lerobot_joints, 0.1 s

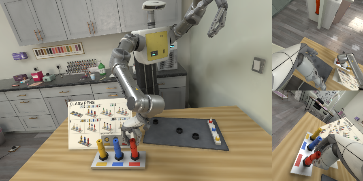R joints 70 52 -94 36 -96 94 -45, 641 -546 114, 0 0 -100, -73 -68 0, 23, tips 15 30 134, 25 69 136, 7 68 135, -11 47 60. L joints 110 2 -31 32 71 -101 81, 694 -204 586, -42 -54 -73, -79 -17 59, 104, tips 9 10 133, 25 -112 135, 6 -113 135, -11 -113 131. Torso joints 894. Base. Camera 1109 -708 593, -83 38 -40, 46 88 -12
{"right_j1.pos": 69.8, "right_j2.pos": 52.1, "right_j3.pos": -93.9, "right_j4.pos": 35.7, "right_j5.pos": -95.7, "right_j6.pos": 93.7, "right_j7.pos": -44.8, "right_grip.pos": 22, "right_thumb_x.pos": 15.1, "right_thumb_y.pos": 29.6, "right_thumb_z.pos": 134.0, "right_index_x.pos": 25.5, "right_index_y.pos": 68.8, "right_index_z.pos": 135.7, "right_middle_x.pos": 6.9, "right_middle_y.pos": 68.3, "right_middle_z.pos": 134.9, "right_ring_x.pos": -10.9, "right_ring_y.pos": 47.1, "right_ring_z.pos": 60.0, "left_j1.pos": 110.4, "left_j2.pos": 2.0, "left_j3.pos": -30.8, "left_j4.pos": 32.4, "left_j5.pos": 70.9, "left_j6.pos": -100.7, "left_j7.pos": 80.9, "left_grip.pos": 100, "left_thumb_x.pos": 8.8, "left_thumb_y.pos": 9.9, "left_thumb_z.pos": 133.1, "left_index_x.pos": 24.9, "left_index_y.pos": -112.5, "left_index_z.pos": 134.8, "left_middle_x.pos": 6.5, "left_middle_y.pos": -112.5, "left_middle_z.pos": 135.3, "left_ring_x.pos": -11.4, "left_ring_y.pos": -113.2, "left_ring_z.pos": 131.3, "t1.pos": 894.5, "forward.pos": 0.0, "left.pos": 0.0, "turn_left.pos": 0.0}

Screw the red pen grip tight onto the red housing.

{"right_j1.pos": 69.7, "right_j2.pos": 52.0, "right_j3.pos": -93.9, "right_j4.pos": 35.6, "right_j5.pos": -95.7, "right_j6.pos": 93.6, "right_j7.pos": -45.0, "right_grip.pos": 24, "right_thumb_x.pos": 15.1, "right_thumb_y.pos": 28.6, "right_thumb_z.pos": 133.5, "right_index_x.pos": 25.6, "right_index_y.pos": 71.0, "right_index_z.pos": 135.7, "right_middle_x.pos": 6.9, "right_middle_y.pos": 70.5, "right_middle_z.pos": 134.9, "right_ring_x.pos": -10.9, "right_ring_y.pos": 47.2, "right_ring_z.pos": 60.0, "left_j1.pos": 110.5, "left_j2.pos": 2.0, "left_j3.pos": -30.9, "left_j4.pos": 32.2, "left_j5.pos": 70.9, "left_j6.pos": -100.7, "left_j7.pos": 80.8, "left_grip.pos": 100, "left_thumb_x.pos": 8.8, "left_thumb_y.pos": 9.9, "left_thumb_z.pos": 133.1, "left_index_x.pos": 24.9, "left_index_y.pos": -112.5, "left_index_z.pos": 134.8, "left_middle_x.pos": 6.5, "left_middle_y.pos": -112.5, "left_middle_z.pos": 135.3, "left_ring_x.pos": -11.4, "left_ring_y.pos": -113.2, "left_ring_z.pos": 131.3, "t1.pos": 894.5, "forward.pos": 0.0, "left.pos": 0.0, "turn_left.pos": 0.0}
